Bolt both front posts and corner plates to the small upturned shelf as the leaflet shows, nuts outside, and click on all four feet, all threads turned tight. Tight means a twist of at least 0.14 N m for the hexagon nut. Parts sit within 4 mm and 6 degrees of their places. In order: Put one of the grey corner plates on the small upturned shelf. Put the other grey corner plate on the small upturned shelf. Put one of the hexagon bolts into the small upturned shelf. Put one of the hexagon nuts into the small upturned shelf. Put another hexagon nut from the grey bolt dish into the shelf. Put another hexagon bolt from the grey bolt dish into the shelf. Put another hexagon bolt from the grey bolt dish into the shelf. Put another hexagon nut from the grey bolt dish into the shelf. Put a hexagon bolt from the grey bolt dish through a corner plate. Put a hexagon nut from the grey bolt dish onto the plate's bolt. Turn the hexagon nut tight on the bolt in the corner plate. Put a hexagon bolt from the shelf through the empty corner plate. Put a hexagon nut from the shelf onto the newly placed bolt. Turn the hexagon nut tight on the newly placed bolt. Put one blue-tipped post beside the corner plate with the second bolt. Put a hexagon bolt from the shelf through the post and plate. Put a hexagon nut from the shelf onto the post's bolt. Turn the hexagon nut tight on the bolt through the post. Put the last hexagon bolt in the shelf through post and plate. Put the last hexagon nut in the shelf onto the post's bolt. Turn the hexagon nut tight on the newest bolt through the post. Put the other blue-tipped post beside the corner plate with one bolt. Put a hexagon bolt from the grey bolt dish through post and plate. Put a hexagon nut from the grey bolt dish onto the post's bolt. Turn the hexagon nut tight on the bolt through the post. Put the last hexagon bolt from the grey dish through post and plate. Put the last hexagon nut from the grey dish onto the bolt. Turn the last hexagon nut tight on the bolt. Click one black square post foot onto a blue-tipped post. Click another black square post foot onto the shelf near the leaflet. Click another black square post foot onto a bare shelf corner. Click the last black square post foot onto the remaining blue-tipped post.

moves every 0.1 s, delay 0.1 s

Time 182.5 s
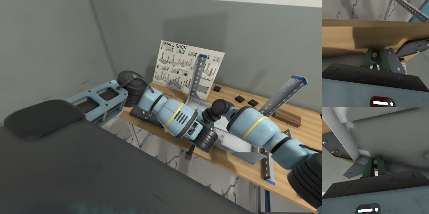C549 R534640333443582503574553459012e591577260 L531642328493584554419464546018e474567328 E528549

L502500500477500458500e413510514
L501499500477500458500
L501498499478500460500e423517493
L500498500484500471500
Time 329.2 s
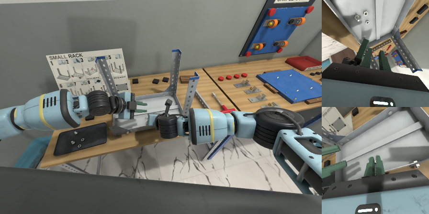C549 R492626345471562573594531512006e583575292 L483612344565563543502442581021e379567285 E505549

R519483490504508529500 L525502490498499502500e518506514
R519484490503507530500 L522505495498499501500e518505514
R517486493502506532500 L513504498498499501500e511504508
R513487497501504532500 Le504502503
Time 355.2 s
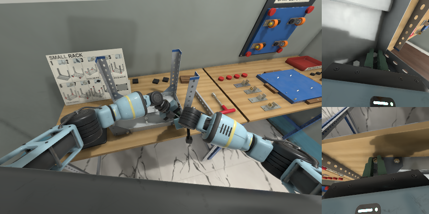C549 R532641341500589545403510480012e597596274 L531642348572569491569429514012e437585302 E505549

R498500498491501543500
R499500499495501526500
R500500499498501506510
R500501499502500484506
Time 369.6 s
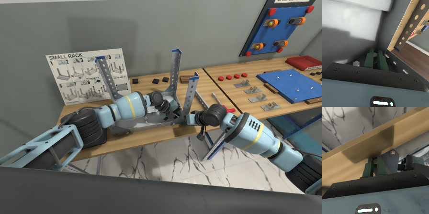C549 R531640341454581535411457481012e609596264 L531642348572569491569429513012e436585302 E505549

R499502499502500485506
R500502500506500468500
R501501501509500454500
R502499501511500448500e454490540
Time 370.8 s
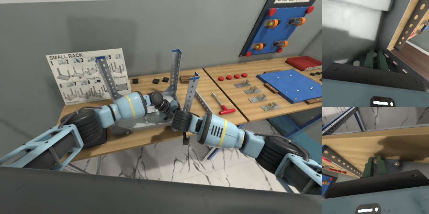C549 R532641341516586548406528481012e592593279 L531642348572569491569429513012e437585302 E505549

R498502498489500550500 L500499500
R498500498491501542500
R499500498495501525500
R499500498498501506510
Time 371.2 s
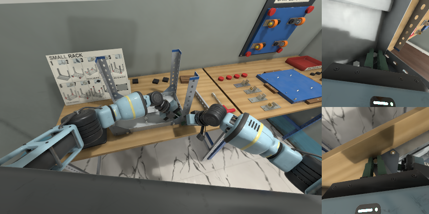C549 R531640341454581536411458481012e609596264 L531642348572569491569429514012e437585302 E505549

R500501498502500485506
R500502499506500468500e484491525
R501501501509500454500
R502499502511500447500
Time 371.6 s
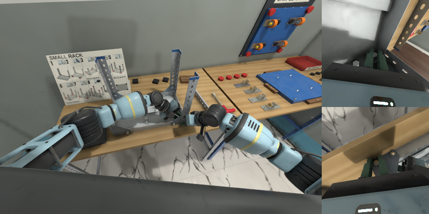C549 R531641340467586538406472480018e607595267 L531642348572569491569429513012e437585302 E505549

R502497502511500450500
R502497500509501458500
R501498499506501474500
R500499500502500493482e491496505
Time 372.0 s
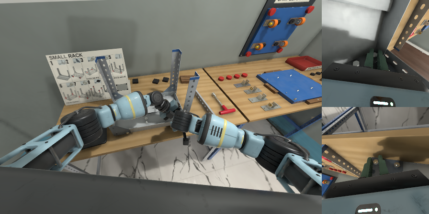C549 R532641341529581551411543482018e587592281 L531642348572569491569429513012e437584302 E505549

R500501500496500515500
R499502499492500533500
R499503499490500546500
R498503498489500552500e552507463
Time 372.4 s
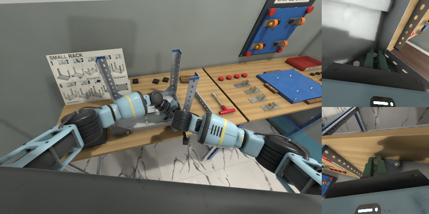C549 R532641341516586548406528481012e592593279 L531642348572569491569429514012e437585302 E505549

R498501498490500550500
R498500499491501543500
R499500499494501526500
R499500500498501506510
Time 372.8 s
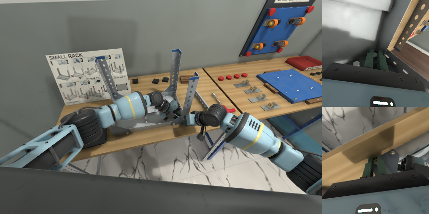C549 R531640341454581535411458481012e609595264 L531642348572569491569429513012e437585302 E505549

R500501499503500484506
R500501500507500468500
R501501501509500455500
R502499501511500448500
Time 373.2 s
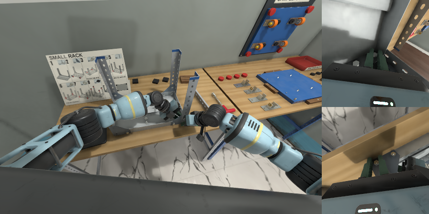C549 R531641340467586538406473480018e607595267 L531642348572569491569429513012e437584302 E505549

R502497501511500450500e448491537
R501497501509501458500
R501497501506501474500
hold
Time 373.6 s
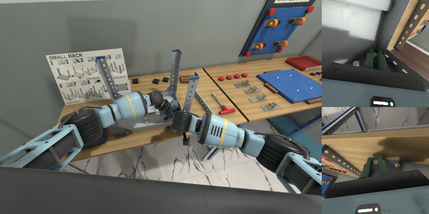C549 R532641341529581551411543482018e587592282 L531642348572569491569429513012e437585302 E505549

hold
hold
hold
R499502499496500516482
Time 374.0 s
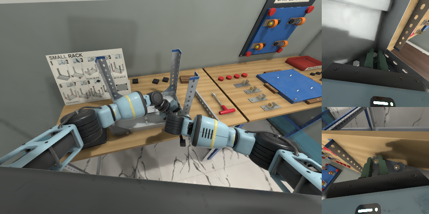C549 R532640341536577552415550483018e584591283 L531642348572569491569429513012e437585302 E505549

R498502499492500534500
R499502499490500547500e552505470
R498502498489500553500
R498500498489500550500
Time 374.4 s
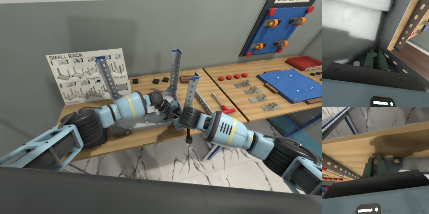C549 R531641341500590545403510480012e598593276 L531642348572569491569429513012e437585302 E505549

R498499498491500542500
R499499499495501525500
R500499499499501506510
R500501499503500484506
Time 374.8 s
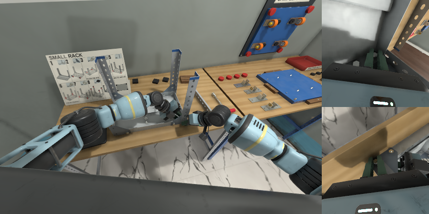C549 R531640341448578534415451482012e610596263 L531642348572569491569429514012e437585302 E505549

R500501499506500467500
R500501501509500454500e467490536
R502499502511500448500
R502497502511501450500
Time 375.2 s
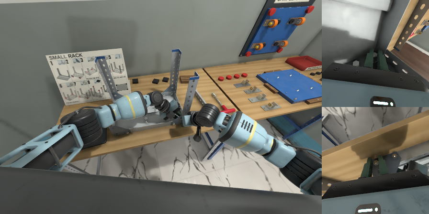C549 R531641340483590541403491479018e603594272 L531642348572569491569429513012e437584302 E505549

R501497501510501457500
R501497500506500474500
R500499499501500493482
R501501500496500515500e518498494
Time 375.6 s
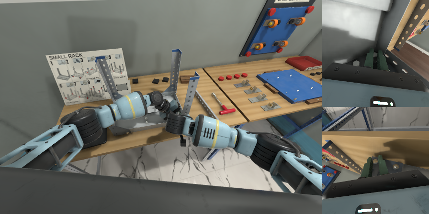C549 R532640341534578552415549483018e585592283 L531642348572569491569429513012e437585302 E505549

R500503499493500532500
R499503499490500545500
R498503499488500552500
R498501499489500551500e542507463
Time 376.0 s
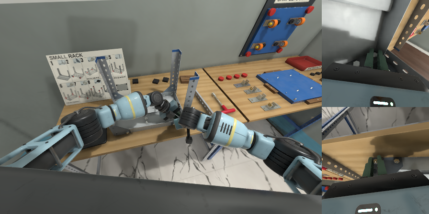C549 R531641341500589545403510480012e598593276 L531642348572569491569429513012e437585302 E505549

R498500499491501543500
R499499499495501525500
R499500499499501506510
R500501499503500484506
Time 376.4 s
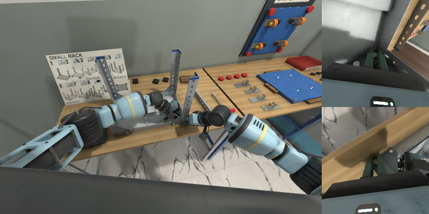C549 R531640341448578534415451482012e610595263 L531642348572569491569429513012e437585302 E505549

R501502499506500467500
R501501501509500454500
R501500502511501448500
R501497502511501450500e448491537
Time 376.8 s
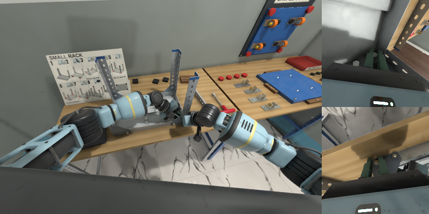C549 R531641340483590541403491479018e603594272 L531642348572569491570429513012e437585302 E505549

R501497501509500457500
R501497500506500474500
R500499499501500493482
R501501499496500515500
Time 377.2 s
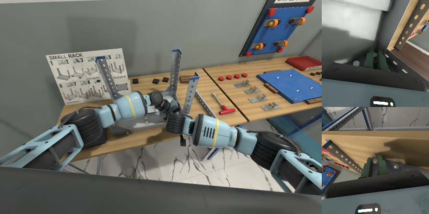C549 R532640341534578552415549483018e585591283 L531642348572569491569429513012e437585302 E505549

R500503500493500533500
R499504499490500546500e551505470
R499503499488500552500e552505463
R498502498489500550500
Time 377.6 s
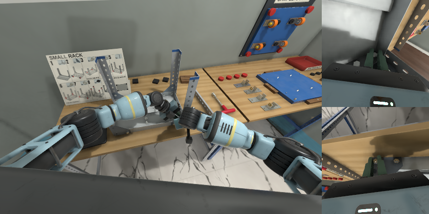C549 R531640341500589545403510480012e598592276 L531642348572569491569429513012e437585302 E505549

R498501499491501542500
R499500499494501525500
R499500499498501506510
R499501499503501485506
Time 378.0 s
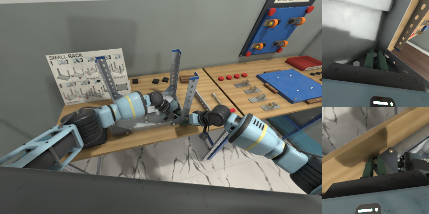C549 R531640341448578534415451481012e610595263 L531642348572569491570429514012e437585302 E505549

R500502500507500468500
R501501501509500454500
R502499501511501448500e453490541
R502497501511501450500
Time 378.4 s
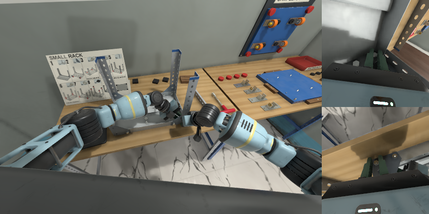C549 R531641341483590541403491479018e603593272 L531642348572569491570429513012e437585302 E505549

R502497501509500457500
R500498500505500474500
R500499500
hold
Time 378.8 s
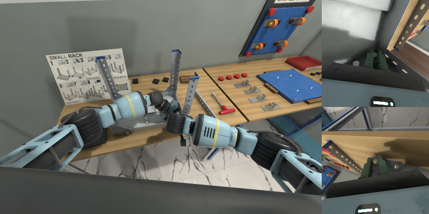C549 R532640341534578552415549483018e585591283 L531642348572569491569429514012e437585302 E505549

R500500500500500500500
hold
hold
R500501500
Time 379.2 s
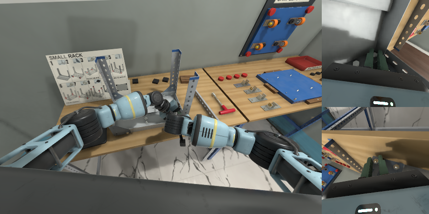C549 R532640341535578552415550483018e584591283 L531642348572569491569429514012e437585302 E505549

R501501499500500502482
R501503499497500512500
R500503500495500524500
R499504500493500533500e538503480
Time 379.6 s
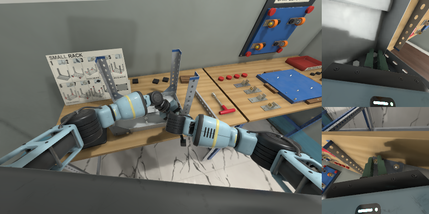C549 R532640341530581551412544482012e587591282 L531642348572569491569429514012e437585302 E505549

R499504499492500535500e538503478
R499503500495500523500
hold
R500502500
